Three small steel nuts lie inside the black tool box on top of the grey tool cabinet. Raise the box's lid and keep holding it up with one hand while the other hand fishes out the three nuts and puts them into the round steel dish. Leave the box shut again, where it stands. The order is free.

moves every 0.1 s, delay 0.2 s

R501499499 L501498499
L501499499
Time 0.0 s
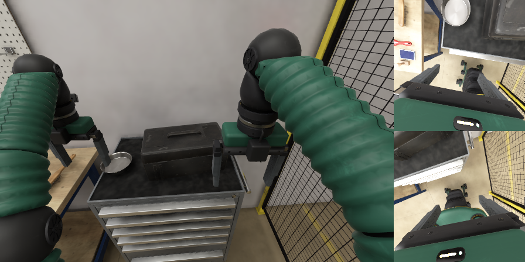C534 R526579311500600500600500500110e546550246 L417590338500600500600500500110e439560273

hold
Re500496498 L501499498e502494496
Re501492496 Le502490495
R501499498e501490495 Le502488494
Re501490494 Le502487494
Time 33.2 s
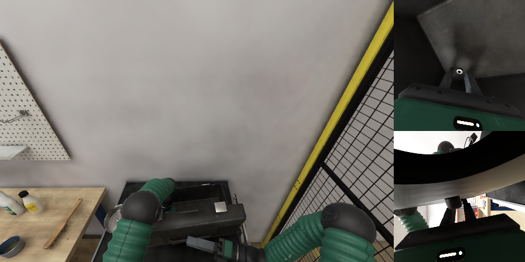C534 R491665315403493522497598519022e587598295 L455716345481594472592508461017e464599305

hold
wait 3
L499493499
L499486499
L498477501501503499500
L497471502501506498500
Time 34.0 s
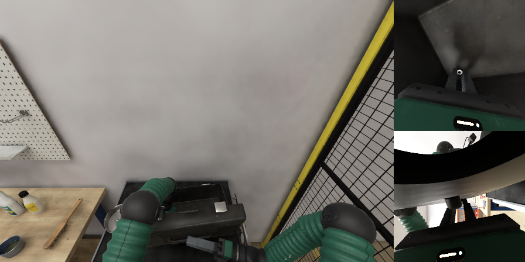C534 R491665315403493522497598519022e587598295 L455714345481594473592508461015e464597305

L496473503501511497500
L496479504502516496500
L496483506502518495500
L495483507502519494500
L495483506503519494500
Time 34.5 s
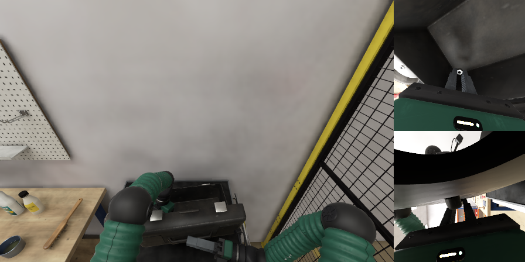C534 R491665315403493522497598519022e587598295 L453702348481596480581504442015e461587300

L494483506503518494500
L495483506503519494500
L495483506503519494500
L494484506503519494500
L494485506502518494500
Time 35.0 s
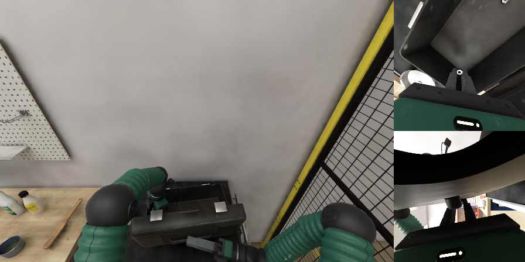C534 R491665315403493522497598519022e587598295 L451694351487599491557500418015e454579295

L494486505502518494500
L493487505503519494500
L492488504503519494500
L489488503503518494500
L477487504502513495500
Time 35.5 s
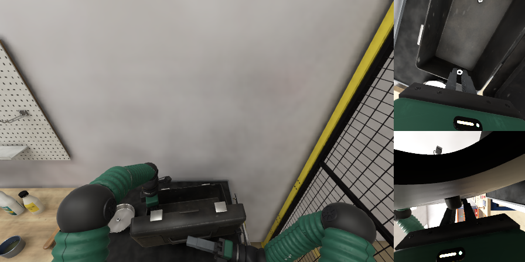C534 R491665315403493522497598519022e588598295 L448687355496600498525499403015e445574291

L463487506501507497500
L451494505
L445503503
L445514501
L448522502
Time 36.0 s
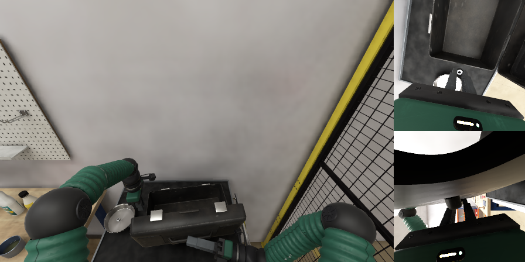C534 R491665315403493522497598519022e588598295 L428684358501600500513500401015e433575290

L452529502
L458531502
L469525501
L480515501
L490506500
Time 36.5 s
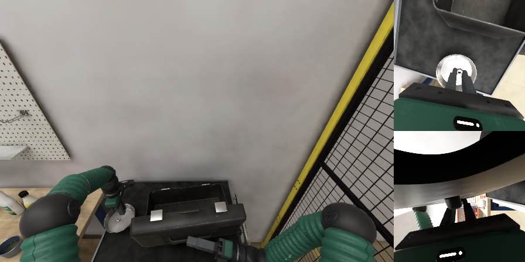C534 R491665314403493522497598519022e588598295 L406698359501600499513499401015e422588295

hold
hold
hold
hold
hold
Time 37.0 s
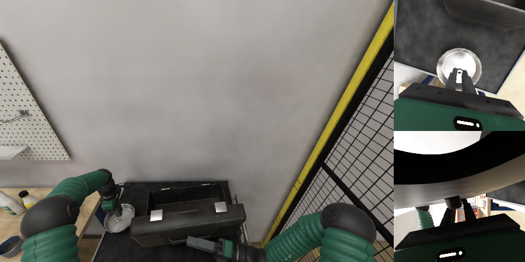C534 R491665315403493522497598519022e588598295 L403700359500600500513500401015e420589295

hold
L502498499
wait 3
L498503499500501500500
L496510498
L494519498
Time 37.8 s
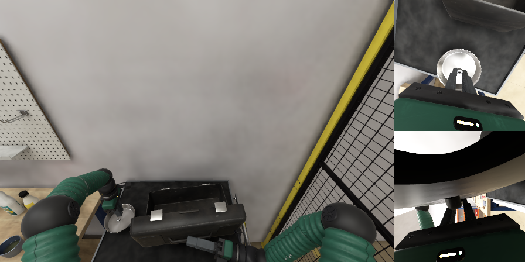C534 R491665315403493522497598519022e588598295 L403700359500600500513500401015e420589296

L493524498
L495522498
L498516498
L499508499
L500503499500500501519
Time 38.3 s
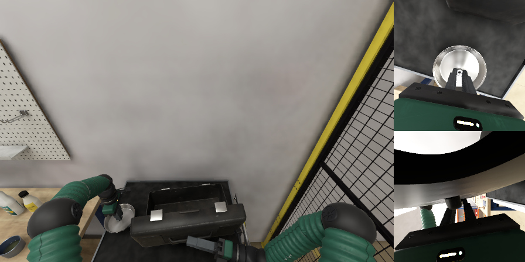C534 R491665314403493522497598519022e588598295 L401711359500600500512500401015e418596298

L500503499500500500500
hold
hold
hold
hold
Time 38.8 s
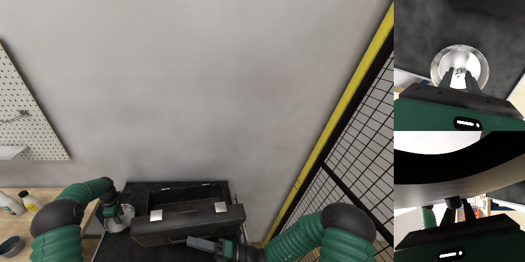C534 R491665314403493522497598519022e588598295 L401713359500600500512500401034e418597298

hold
L500486499
L503473499
L512460498
L524454497
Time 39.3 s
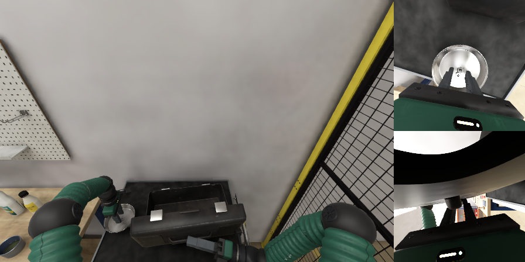C534 R491665314403493522497598519022e588598295 L401707359500600500512500401034e419594297

L536455497
L544462497
L550469497
L554475499
L556483500
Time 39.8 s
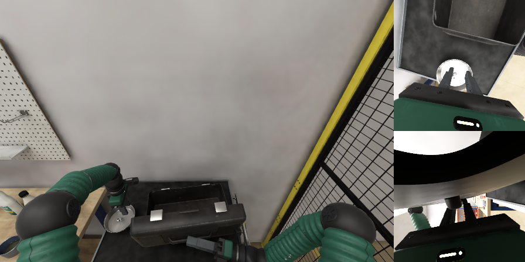C534 R491665315403493522497598519022e588598296 L420687358500600501512501401034e429578291

L557491502
L558497503
L558501504
L557507505
L555512506
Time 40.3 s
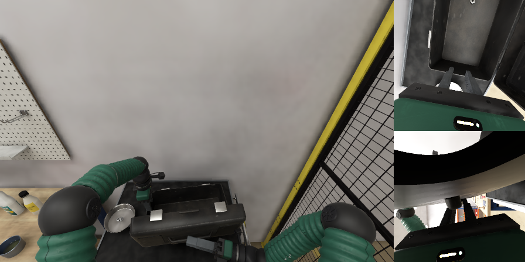C534 R491665315403493522497598519022e588598295 L450683360500600500512500401034e443575292

L554518507
L553521508
L552523508
L551524507
L551524507
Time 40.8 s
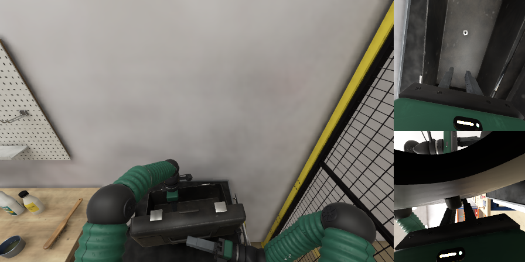C534 R491665315403493522497598519022e588598295 L478693364500600499512499401034e457585299

L549523507
L541519506
L530513504
L515506502
L504501500
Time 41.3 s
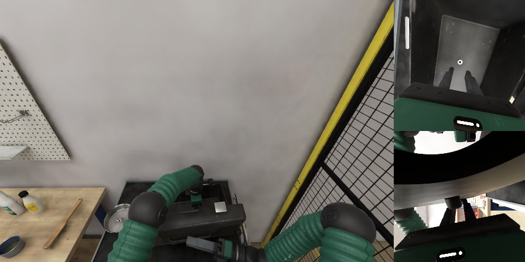C534 R491665314403493522497598519022e587598295 L501705367499600499512499401034e471600304

hold
L499498499
hold
L499502499
L498509499
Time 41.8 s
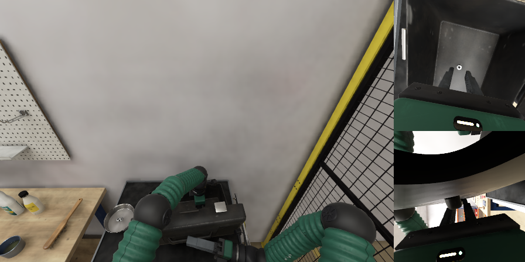C534 R491665314403493522497598519022e587598295 L503705367500600500512500401034e471601304

L498516499
L498520499
L498520499
L499516499
L499511499
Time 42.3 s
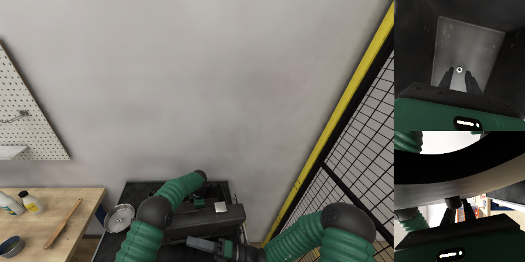C534 R491665314403493522497598519022e587598295 L502714368500600500512500401034e472607306

L499505498
hold
L499498499
hold
L499499499500500500466
hold
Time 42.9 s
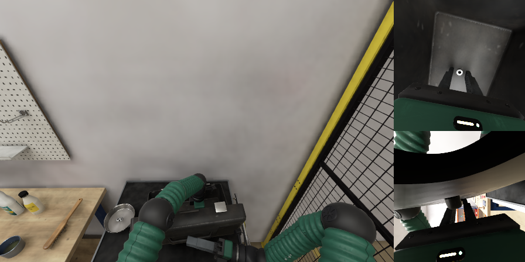C534 R491665314403493522497598519022e587598295 L502717368500600500512500401034e472609307

hold
hold
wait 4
L498498498
hold
L498498499
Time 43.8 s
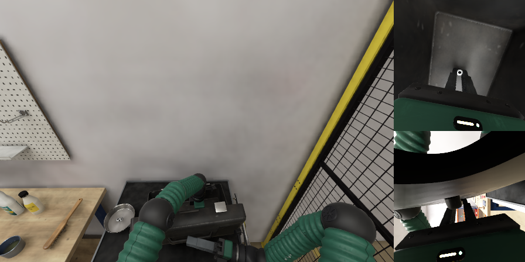C534 R491665314403493522497598519022e587598295 L502718367500600500512500401015e472609307

hold
hold
hold
L499491498
L497483498
L489472497
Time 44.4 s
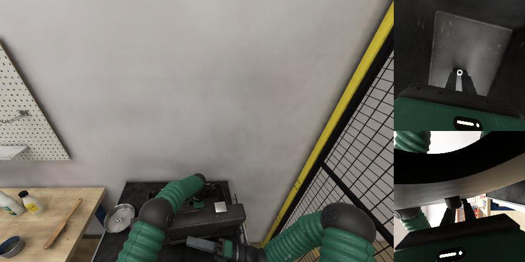C534 R491665314403493522497598519022e587598295 L502717367500600500512500401015e472608306

L477465495
L463464492
L454468490500499500500
L449470489
L448470489e474472487
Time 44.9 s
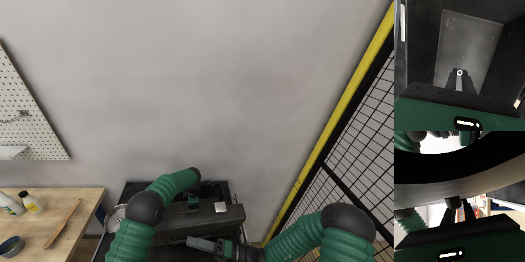C534 R491665314403493522497598519022e587598295 L491702366500600501512501401015e462591302

L447470490e475475486
L447471490
L446474490
L445479490
L443486491
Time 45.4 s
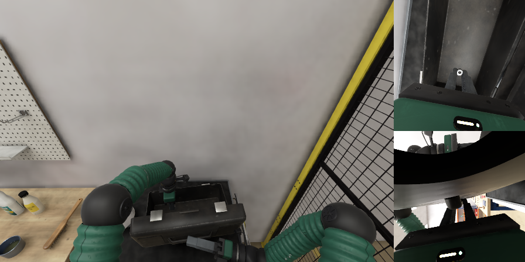C534 R491665314403493521497598519022e587598295 L464688361500600501512501401015e449577294

L442492493
L441497494
L442503495
L445513496
L448523498
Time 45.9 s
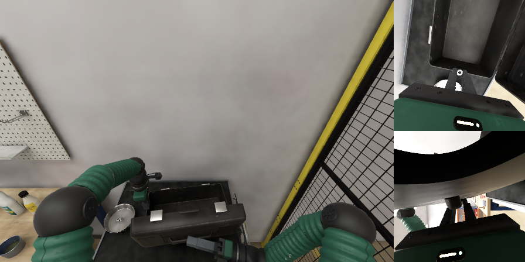C534 R491665315403493522497598519022e587598295 L434683358500600500513500401015e435575290

L454532501
L461537503
L472531503
L482521501
L491509500
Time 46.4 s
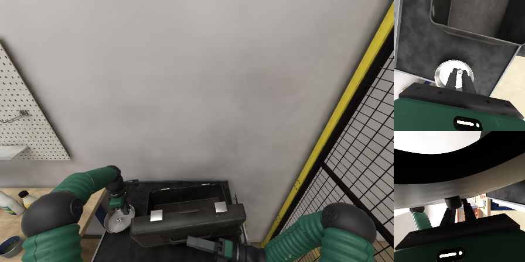C534 R491665314403493522497598519022e588598295 L410698359501600500512499401015e423587295

hold
hold
hold
hold
L500499499
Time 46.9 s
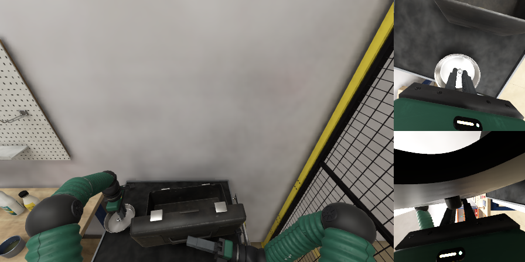C534 R491665315403493522497598519022e588598295 L407703359500600501513501401015e422589296

hold
L501499499
hold
L501499499
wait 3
L500513499
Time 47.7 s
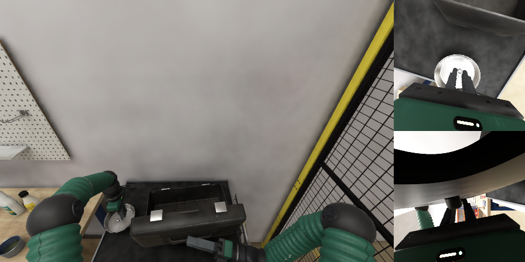C534 R491665315403493522497598519022e588598295 L407703359500600500513500401015e422589296

L500526500
L500528500500500500500
L500521500500500500500
L500511499
L500503499500500500519
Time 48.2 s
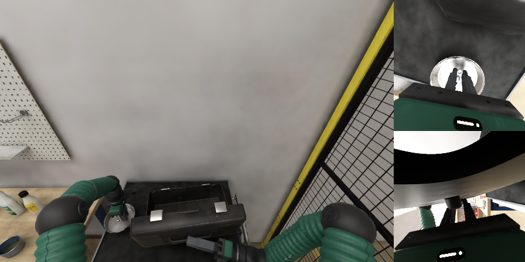C534 R491665314403493522497598519022e588598295 L407714360500600500513500401015e421596300

hold
hold
hold
hold
hold
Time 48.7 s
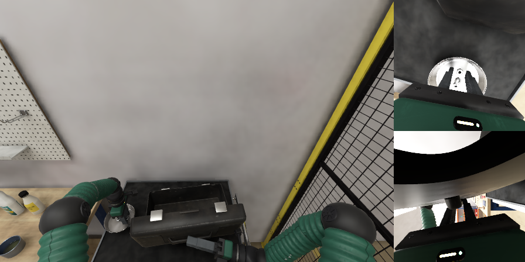C534 R491665315403493522497598519022e588598295 L407715360500600500513500401034e421597300

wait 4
R499496502496500500500 L501486498
R499493506492500499500 L500473497
R499490509487500499500 L499458494
R498488512485500498500 L498449488
R498488516482500498500 L496448478
R498488517482500498500 L494452467
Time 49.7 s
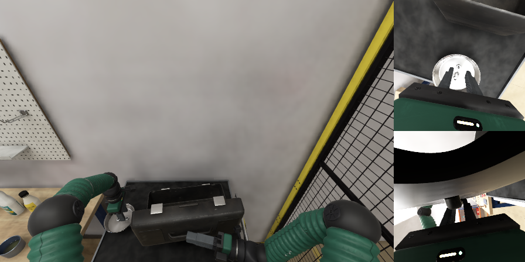C534 R491662319403499522499600502022e585590293 L407699358500600500513500401034e422586295

R497489519481500498500 L492456460
R497490520481500498500 L493459459
R497492521481500498500 L494467466
R497494521482501497500 L495476475
R497496521482501497500 L498487486
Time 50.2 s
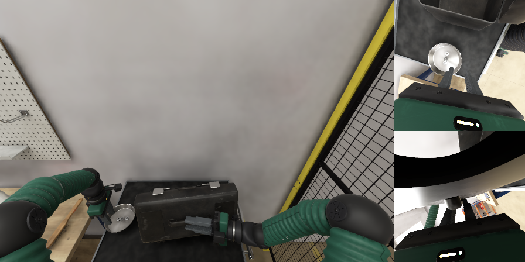C534 R489657329403511519504594466022e577579290 L403678340500600501513501401034e424567277

R497497522482501497500
R497499522482501497500
R497501521482501498500
R497502520482500498500
R497504520482501498500
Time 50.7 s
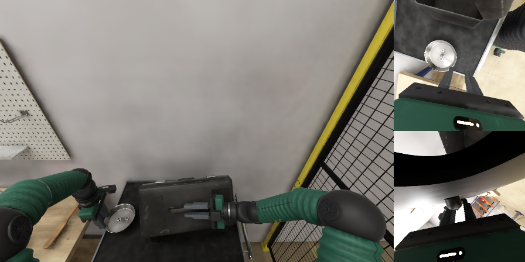C534 R488656340403522514508576435022e571577290 L403675337500600500513500401034e425565274

R497505519482501498500
R497507518482501497500
R498508518482501497500
R498509517482501498500
R498510516482501498500
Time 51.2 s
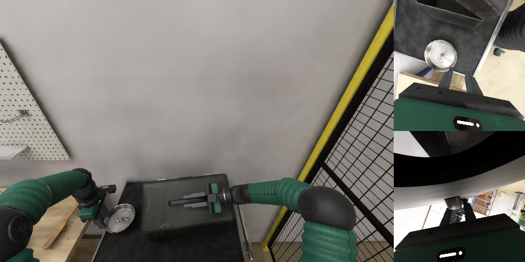C534 R487660351405530504512547412022e566582296 L403675336500600500513499401034e425565273

R498511515483501498500
R498511513484501498500
R498510511486501498500
R498508508489501499500
R498506506492501499500
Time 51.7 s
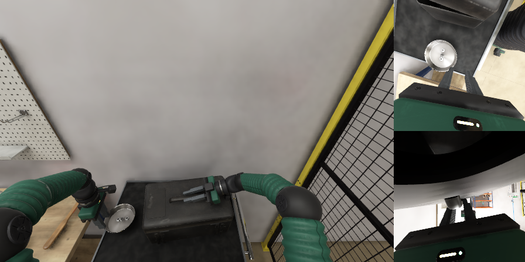C534 R486667359406534492513514402022e560594304 L403675336500600500513500401034e425565273

R499504504494501500500
R499503503496501500500
R499501502497501500500
R499500501498501500500
R500499500
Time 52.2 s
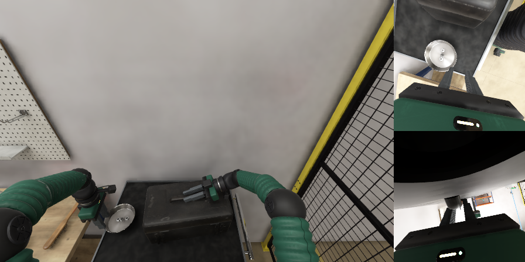C534 R485670362407535487514500401022e557600307 L403675336500600500513500401034e425565273

hold
hold
hold
R502499500500501501534
R503499500
R504499499
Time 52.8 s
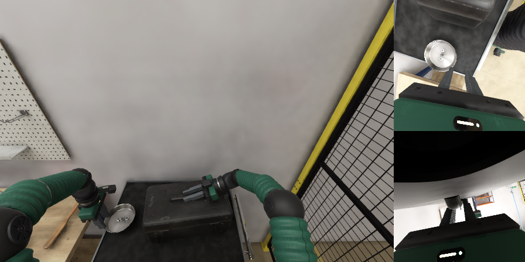C534 R485670362407535487513500401023e557601308 L403675336500600500513500401034e425565274

R505498499
R505497499
R505495499
R505489499
R506481498
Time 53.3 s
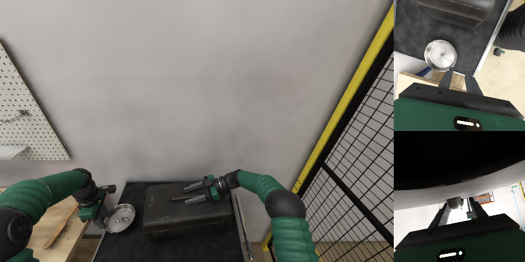C534 R487670363407534488512500401056e559601307 L403675336500600500513499401034e425565273

R508469494
R511459488e501470486
R513456475
R514458463
R515460457
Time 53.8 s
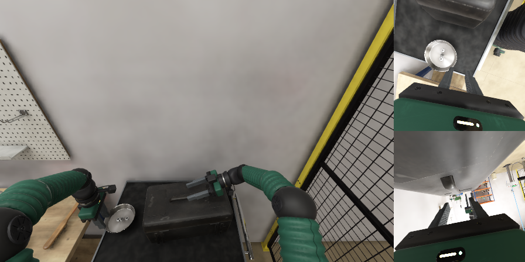C534 R491656360407534489512500401056e560587300 L403675336500600499513499401034e425565273

R515463457
R512471465
R508480476
R504489487
R502496496499499500500
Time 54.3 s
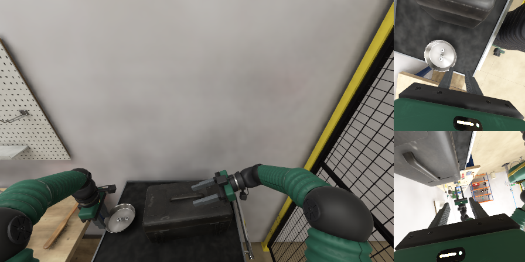C534 R497639341407534490511500401056e562568284 L403675336500600500513500401034e425565274

hold
R501499499
hold
hold
hold
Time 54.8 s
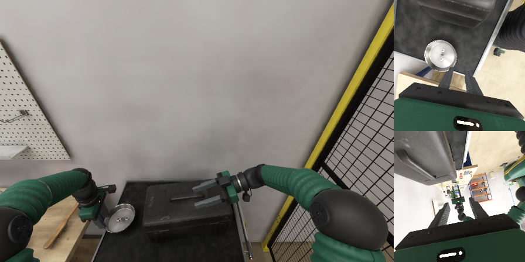C534 R498638339407534488512499401056e562568283 L403675336500600499513499401034e425565273

hold
hold
hold
hold
hold
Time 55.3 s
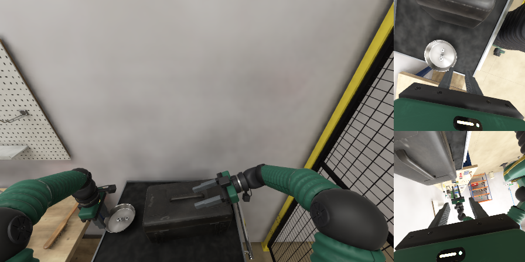C534 R498638339407534488512499401056e562568283 L403675336500600500513499401034e425565274

hold
hold
hold
hold
hold
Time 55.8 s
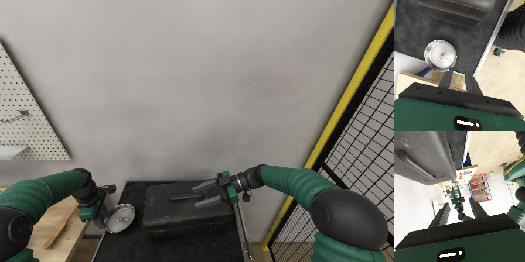C534 R498638339407534488512499401056e562568284 L403675336500600500513500401034e425565274

done
